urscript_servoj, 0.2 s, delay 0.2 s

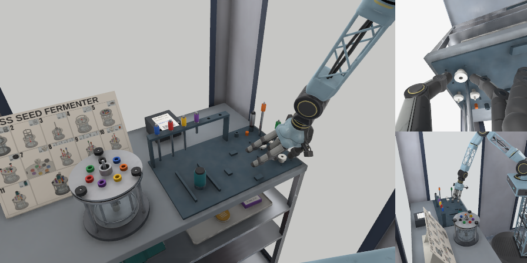R joints 27 50 15 114 -65 6 -45, 700 -140 43, 27 2 -96, -1 100 2, 39, tips 0 -32 176, 30 122 159, 0 30 178, -30 125 156. Torso joints 647. Camera 2 285 690, 81 -12 -58, -16 -99 -1
servoj([0.4755, 0.8688, 0.2704, 1.9882, -1.1360, 0.1081, -0.7793])
rq_move(189)
set_thumb([0.000, -0.032, 0.176])
set_index([0.030, 0.122, 0.159])
set_middle([0.000, 0.030, 0.178])
set_ring([-0.030, 0.125, 0.156])
set_torso([0.647])

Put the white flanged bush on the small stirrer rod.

servoj([0.4662, 0.8751, 0.2591, 1.9832, -1.1383, 0.1003, -0.7751])
set_thumb([0.000, -0.033, 0.175])
set_index([0.030, 0.126, 0.156])
